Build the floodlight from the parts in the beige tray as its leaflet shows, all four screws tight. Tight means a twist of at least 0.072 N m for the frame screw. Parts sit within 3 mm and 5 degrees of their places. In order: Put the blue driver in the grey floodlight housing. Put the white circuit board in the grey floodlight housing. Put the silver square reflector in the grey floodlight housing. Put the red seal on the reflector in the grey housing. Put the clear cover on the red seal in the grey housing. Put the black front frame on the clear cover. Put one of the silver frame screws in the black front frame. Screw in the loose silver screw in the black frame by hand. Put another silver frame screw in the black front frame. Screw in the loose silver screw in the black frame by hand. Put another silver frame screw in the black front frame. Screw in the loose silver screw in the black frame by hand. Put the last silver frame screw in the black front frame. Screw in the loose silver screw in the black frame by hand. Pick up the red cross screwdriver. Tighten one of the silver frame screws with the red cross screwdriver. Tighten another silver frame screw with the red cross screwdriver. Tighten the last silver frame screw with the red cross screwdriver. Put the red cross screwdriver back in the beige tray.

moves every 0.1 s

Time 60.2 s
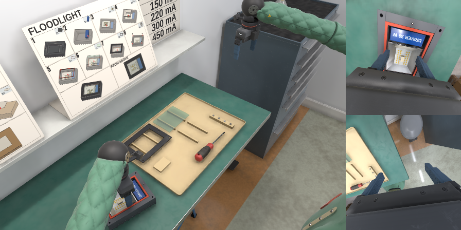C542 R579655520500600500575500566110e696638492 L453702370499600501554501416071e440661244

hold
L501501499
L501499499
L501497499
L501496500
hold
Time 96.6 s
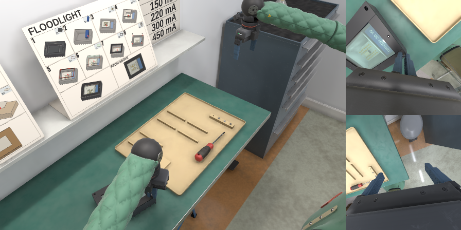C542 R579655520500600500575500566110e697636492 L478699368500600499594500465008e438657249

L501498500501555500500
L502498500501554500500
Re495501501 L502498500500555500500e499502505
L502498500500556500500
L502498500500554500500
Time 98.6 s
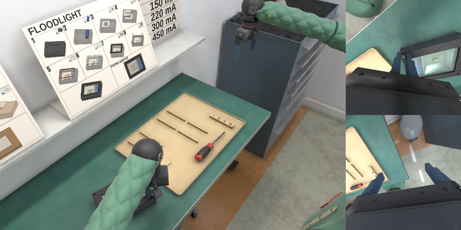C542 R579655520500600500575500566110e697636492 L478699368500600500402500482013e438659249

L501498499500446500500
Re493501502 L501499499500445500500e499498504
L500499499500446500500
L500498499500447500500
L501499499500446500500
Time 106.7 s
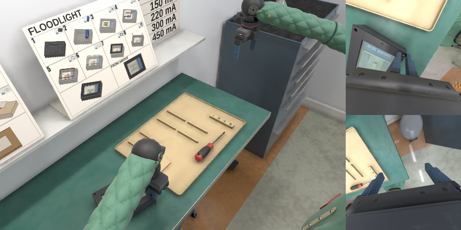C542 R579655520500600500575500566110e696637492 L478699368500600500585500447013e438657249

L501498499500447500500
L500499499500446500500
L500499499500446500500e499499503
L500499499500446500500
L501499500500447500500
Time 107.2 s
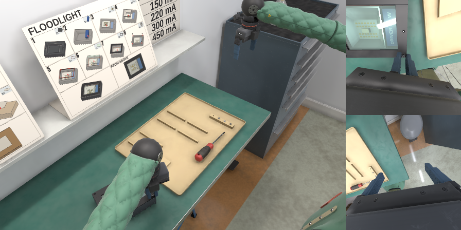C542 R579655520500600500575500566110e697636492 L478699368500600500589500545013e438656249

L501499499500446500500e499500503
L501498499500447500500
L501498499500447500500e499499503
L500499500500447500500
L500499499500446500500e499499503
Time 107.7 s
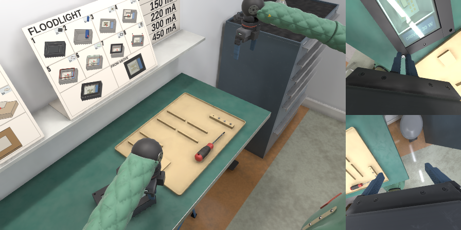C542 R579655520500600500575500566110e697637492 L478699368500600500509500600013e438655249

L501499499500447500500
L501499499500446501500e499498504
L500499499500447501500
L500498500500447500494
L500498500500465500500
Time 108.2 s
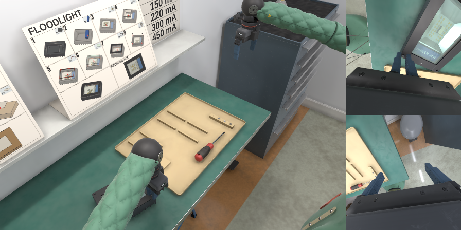C542 R579655520500600500575500566110e696637492 L478699368500600500422500563011e438654249

L501499499500487500500
hold
L501499499501500500500
L501499499501500500497
L501499499500500500500
hold
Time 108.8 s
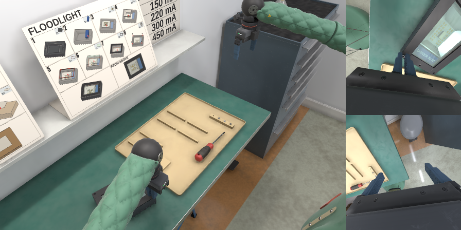C542 R579655520500600500575500566110e697637492 L478699368500600500419500558008e438654249

hold
L501499499500523500500e499497503
L501499499500546500500
L500499499500553500500
L500499499500553500500
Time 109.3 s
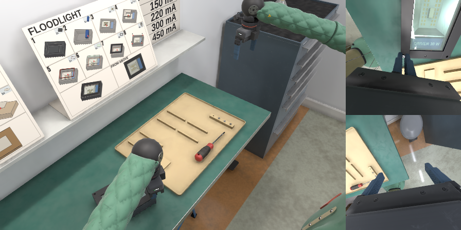C542 R579655520500600500575500566110e697637492 L478699368500600500470500595008e438654249

L500499499500552500500e499501504
L500499499500554500500
L500499499500554500500
L500499499500553500500
L500499499500553500500e499501505
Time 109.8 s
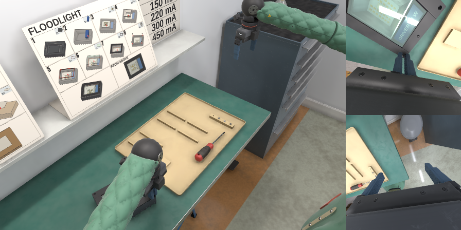C542 R579655520500600500575500566110e696637492 L478699368500600500566500575008e438656249

L501499499500553500500
L501499499500553500500
L501499499500554500500
L501499500500553500500e498501503
L501499500500553500500
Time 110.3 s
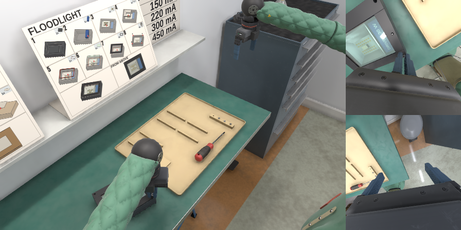C542 R579655520500600500575500566110e697637492 L478699368500600500599500484008e438656249

L501499499500554500500
L501499499500554500500
L501499499500553500500e499501503
L501499499500553500500
L501499499500553500500
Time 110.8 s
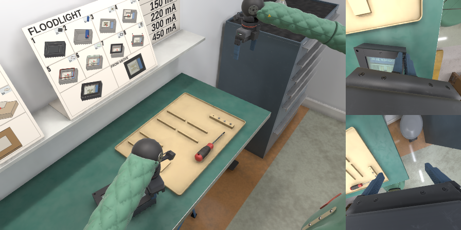C542 R579655520500600500575500566110e697637492 L478699368500600500538500407008e438657249

L501499499500553500500e499502504
L501499499500554500500
L501499499500553500500
L501499499500554500500e499503504
L501499499500553499500
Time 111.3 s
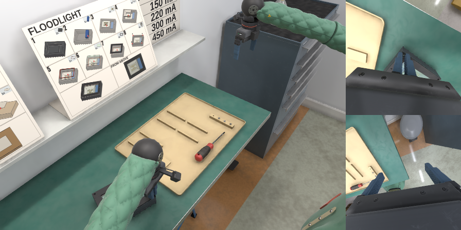C542 R579655520500600500575500566110e697637492 L478699368500600500441500420008e438658249

L501499499500553499500
L501499499500554500500e499501504
L501499499500554500500
L501499499500553500500
L501499499500543500505
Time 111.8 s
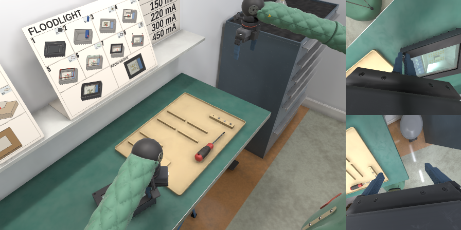C542 R579655520500600500575500566110e697637492 L478699368500600500400500507008e438659249

L501499499500522500500
L501499499500506500500
hold
L500499499500490500500
Re493501502 L500499499500468500500e499498503
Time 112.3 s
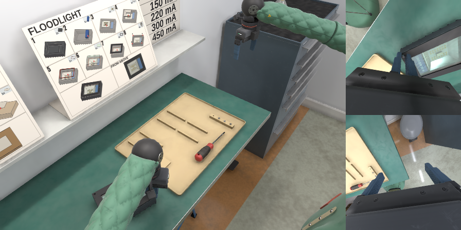C542 R579655520500600500575500566110e697637492 L478699368500600500400500505013e438660249

L501499499500452500500
L501498500500448500500
L500498499500447500500e499500502
L500498499500446500500
Re495501501 L501499499500447500500e499498504
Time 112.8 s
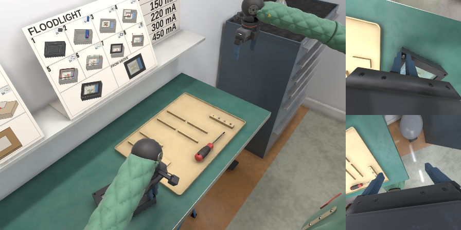C542 R579655520500600500575500566110e697637492 L478699368500600500441500419013e438658249

L501499499500447500500
L500498499500446501500
L500498500500446501500e499497505
L500499500500446500500
L501499499500448500500
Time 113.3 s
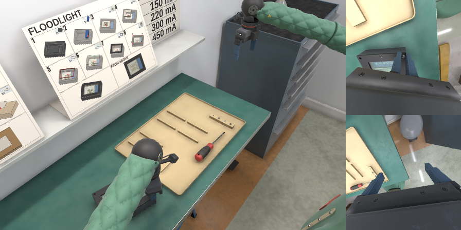C542 R579655520500600500575500566110e696638492 L478699368500600500539500408013e438657249

L501499499500446500500
L500499499500446500500e499498504
L500499499500446500500
L501499499500447500500
L501499499500446500500
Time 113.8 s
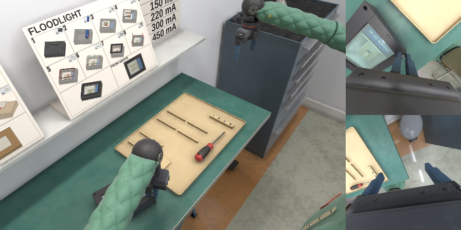C542 R579655520500600500575500566110e697637492 L478699368500600500599500485013e438657249

L500498500500447500500e499498504
L500499499500446500500
L501498499500447500500
L501499499500447500500e499498503
L500499500500447500500
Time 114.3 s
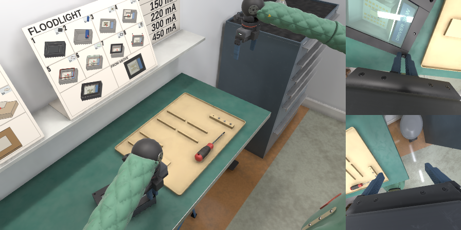C542 R579655520500600500575500566110e697637492 L478699368500600500564500577013e438655249

L500499500500447500500
L501499499500446500500
L501499499500447501500e499497504
L501498499500446501500
L501498499501446500500
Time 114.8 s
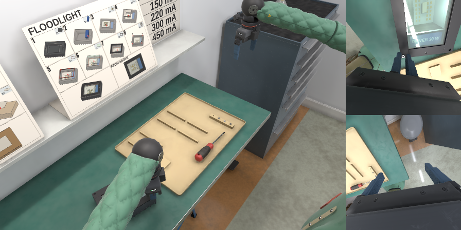C542 R579655520500600500575500566110e697637492 L478699368500600500468500595013e438654249

L500499499501447500500
L500499499500448500494e499499503
L501499499500465500500
L501498499500487500500
hold
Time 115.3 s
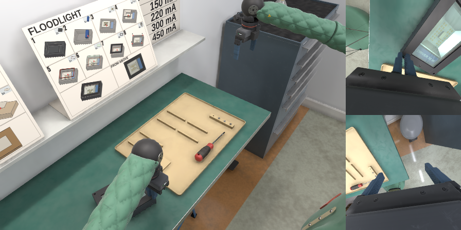C542 R579655520500600500575500566110e697637492 L478699368500600500419500558008e439654249

hold
hold
L501498499500523500500
L501498499500546500500e499501506
L501498499500552500500
L501498499500552500500
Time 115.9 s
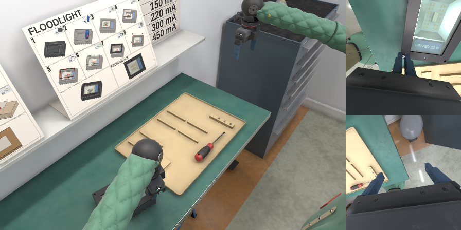C542 R579655520500600500575500566110e697637492 L478699368500600500460500592008e438654249

L501498499500554500500e499503506
L501498499500554500500
L501498499500554500500e499501504
L501498499500553500500
L501498499500554500500
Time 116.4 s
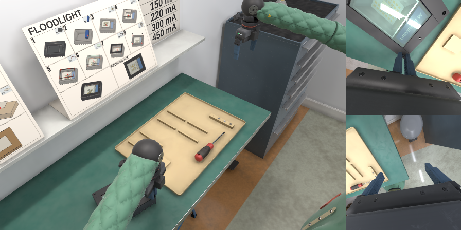C542 R579655520500600500575500566110e697637492 L478699368500600500558500582008e438655249

L501498499499554500500e498501504
L501498499499554500500
L501498499500552500500
L501498499500554499500
L501498499500553500500e499502505
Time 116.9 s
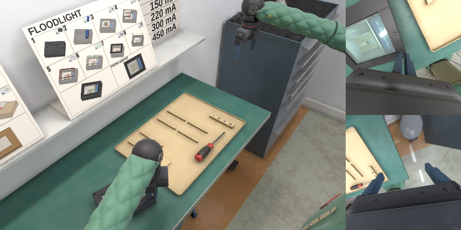C542 R579655520500600500575500566110e697637492 L478699368500600500600500493008e438657249

L501498499500553500500
L501498499500554500500
L501498499500554500500e499502505
L501498499500554500500
L501498499500553500500
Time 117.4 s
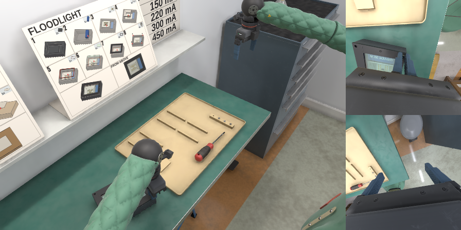C542 R579655520500600500575500566110e697637492 L478699368500600500547500412008e438657249

L501498499500554500500e499501505
L501498499500553500500
L501498499500553500500
L501498499500554500500e499502505
L501498499500553500500
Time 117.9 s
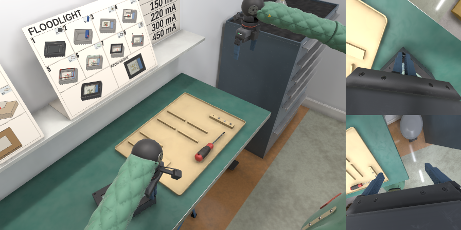C542 R579655520500600500575500566110e697637492 L478699368500600500449500414008e438658249

L501498499500554500500
L501498499500554500500
L501498499500554500500e499502504
L501498499500554500500
L501498499500542500505
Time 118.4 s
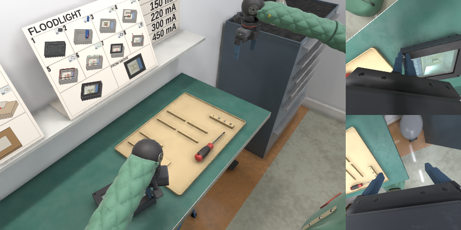C542 R579655520500600500575500566110e697636492 L478699368500600500400500499008e438659249

L501498499500522500500
hold
hold
L500499500500489500500e498499505
L500499500500468500500
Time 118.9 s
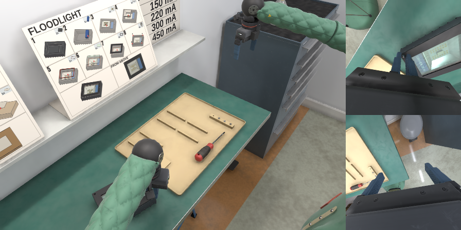C542 R579655520500600500575500566110e697636492 L478699368500600500401500512013e438659249

L500499499500452500500
Re494501501 L501499499500448500500e499498503
L501499499500446500500
L500498499500447500500
L500498499500446500500e499500503
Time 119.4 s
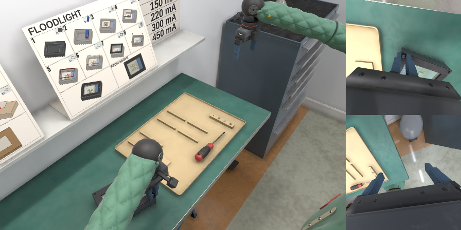C542 R579655520500600500575500566110e697636491 L478699368500600500434500425013e438658249

Re493505503 L501499499500447500500
L501499500500446500500
L500499500500447500500
Re494501502 L500499499500446500500e499498503
L500499499500446500500
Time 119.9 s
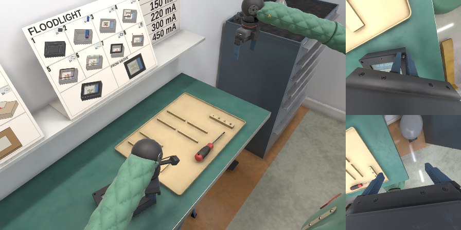C542 R579655520500600500575500566110e696637492 L478699368500600500529500404013e438657249

L501498499500447501500
Re494501501 L501499499500446500500e499499504
L501498499500446500500
L500498499500447500500
L500498500500446500500
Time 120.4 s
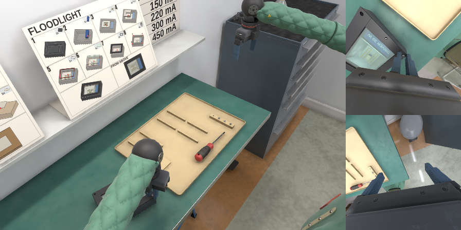C542 R579655520500600500575500566110e696637492 L478699368500600500597500475013e438657249

L500499500500446500500e499497505
L501499499500447500500
L501499499500446500500
L501499499500446500500
L500498499500446500500e499499502
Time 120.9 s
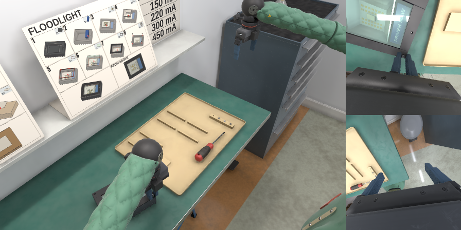C542 R579655520500600500575500566110e697637492 L478699368500600500571500570013e438656249

L500499499500448500500
L501499499500446500500
L501499500500446500500e499498505
L500499500500447501500
L500498499500447501500
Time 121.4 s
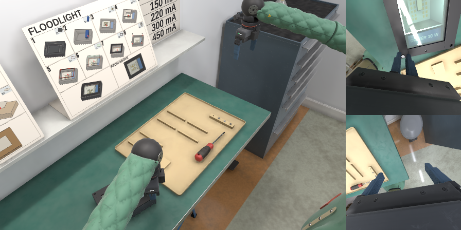C542 R579655520500600500575500566110e697637492 L478699368500600500478500598013e438655249

L501499499500446500500e499499503
L501499499501449500494
L500498499501465500500
L500498499500486500500
hold
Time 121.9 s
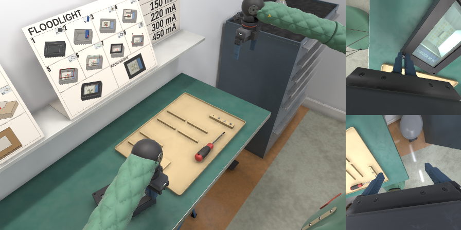C542 R579655520500600500575500566110e697637492 L478699368500600500419500558008e438654249

hold
L500499499500500500497
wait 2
L500499499500523500500
L500499499500546500500e499500505
L500499499500552500500
